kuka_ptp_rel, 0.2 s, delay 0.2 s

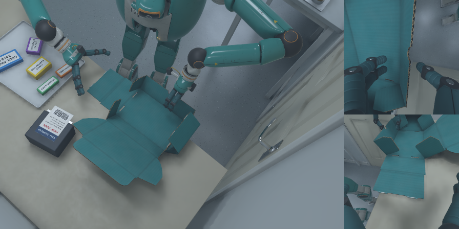R joints 43 59 -39 110 105 -50 39, 425 -79 916, 6 83 -55, 100 -7 1, 126, tips 0 -102 126, 12 102 129, -12 102 129. L joints 79 81 -80 132 69 -64 58, 400 234 899, 28 -9 -96, -91 28 -29, 58, tips 0 38 146, 12 -37 147, -12 -37 146. Torso joints 475. Base. Camera 992 248 1963, -45 0 -89, -34 93 17

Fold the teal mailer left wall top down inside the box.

R: PTP_REL {A1 0.21, A2 -0.35, A3 -0.22, A4 -0.31, A5 -0.22, A6 0.02, A7 0.04}
L: PTP_REL {A1 1.93, A2 2.06, A3 1.60, A4 1.52, A5 3.58, A6 -1.43, A7 -0.96}
L: GRIP(59.0)
